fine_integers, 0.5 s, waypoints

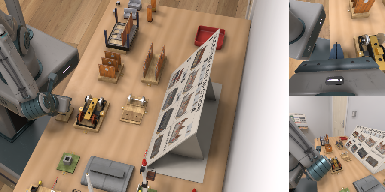R 334 -51 32, -22 68 -70, 95 32 0, 2. Camera 1103 -671 1190, -36 52 -77, 83 55 -1
33384,-5058,3153,-14223,-19745,-5959,176

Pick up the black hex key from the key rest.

36542,-3739,8533,-17605,-24361,-1295,0
